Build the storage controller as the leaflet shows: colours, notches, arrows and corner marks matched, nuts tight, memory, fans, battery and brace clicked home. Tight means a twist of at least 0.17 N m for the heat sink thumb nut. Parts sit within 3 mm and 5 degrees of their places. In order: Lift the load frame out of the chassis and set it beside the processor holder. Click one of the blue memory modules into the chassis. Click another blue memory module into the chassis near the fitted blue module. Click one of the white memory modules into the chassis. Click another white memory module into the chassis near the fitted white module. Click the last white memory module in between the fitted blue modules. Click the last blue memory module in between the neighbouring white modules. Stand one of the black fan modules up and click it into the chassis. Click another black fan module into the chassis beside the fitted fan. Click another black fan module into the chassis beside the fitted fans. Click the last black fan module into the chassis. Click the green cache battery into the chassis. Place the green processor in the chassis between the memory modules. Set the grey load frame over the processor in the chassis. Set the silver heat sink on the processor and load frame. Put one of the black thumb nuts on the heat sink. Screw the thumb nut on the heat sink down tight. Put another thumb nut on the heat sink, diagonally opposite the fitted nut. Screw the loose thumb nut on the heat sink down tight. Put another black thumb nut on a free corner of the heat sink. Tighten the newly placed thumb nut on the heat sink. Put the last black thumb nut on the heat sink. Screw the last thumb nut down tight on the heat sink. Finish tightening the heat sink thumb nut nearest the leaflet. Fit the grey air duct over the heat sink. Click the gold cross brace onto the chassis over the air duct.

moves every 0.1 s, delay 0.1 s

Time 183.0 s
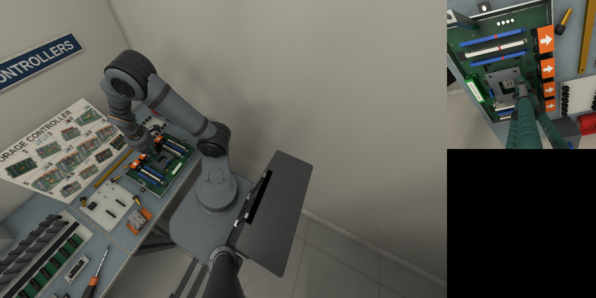C560 R411677341500600500400500498005e446557332

R500507500
R500506500
R500506500
R500507499
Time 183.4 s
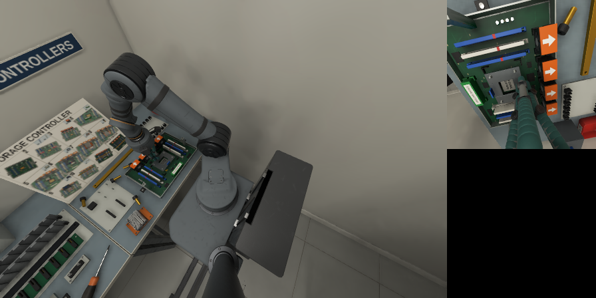C560 R411680341500600500400500498005e445559333

R500507500e498507501
R500505500e499506501
R501504500e498504501
R500502500500499500500e499502500
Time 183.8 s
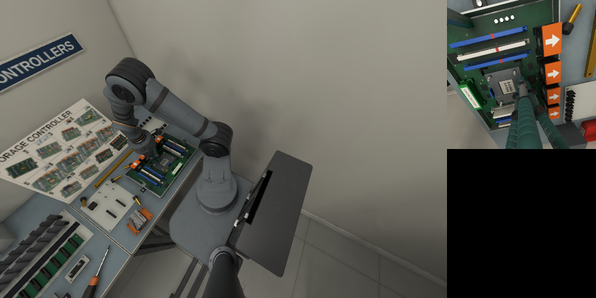C560 R410683341500600500400500498005e443561333

hold
hold
hold
R500501500500500500510
hold
